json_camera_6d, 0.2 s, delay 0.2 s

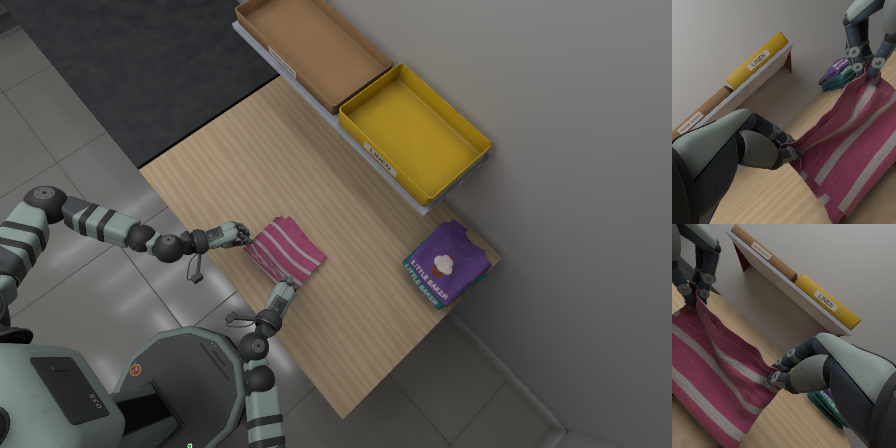R -134 154 1021, 9 -25 96, 52 -81 -26, 0, tips 13 31 105, 18 43 106, 7 42 106, -11 38 103. L -244 45 1054, 49 18 86, -75 58 31, 0, tips 13 -32 105, 19 -43 106, 2 -38 104, -11 -38 102. Base. Camera 1963, 6 -32 -95
{"right": {"position": [-0.134, 0.154, 1.021], "rotation": [-0.850, -0.523, -0.058, 0.519, -0.814, -0.261], "gripper": 0.000, "thumb": [0.013, 0.031, 0.105], "index": [0.018, 0.043, 0.106], "middle": [0.007, 0.042, 0.106], "ring": [-0.011, 0.038, 0.103]}, "left": {"position": [-0.244, 0.045, 1.054], "rotation": [0.443, 0.794, -0.416, -0.753, 0.582, 0.309], "gripper": 0.000, "thumb": [0.013, -0.032, 0.105], "index": [0.019, -0.043, 0.106], "middle": [0.002, -0.038, 0.104], "ring": [-0.011, -0.038, 0.102]}, "base": [0.000, 0.000, 0.000]}

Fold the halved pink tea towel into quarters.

{"right": {"position": [-0.101, 0.121, 1.044], "rotation": [-0.837, -0.545, -0.048, 0.547, -0.829, -0.116], "gripper": 0.000, "thumb": [0.017, 0.065, 0.088], "index": [0.015, 0.023, 0.096], "middle": [0.004, 0.033, 0.100], "ring": [-0.011, 0.038, 0.103]}, "left": {"position": [-0.212, 0.015, 1.075], "rotation": [0.479, 0.778, -0.406, -0.796, 0.581, 0.172], "gripper": 0.000, "thumb": [0.017, -0.066, 0.087], "index": [0.015, -0.023, 0.096], "middle": [0.005, -0.031, 0.100], "ring": [-0.011, -0.038, 0.102]}, "base": [0.000, 0.000, 0.000]}
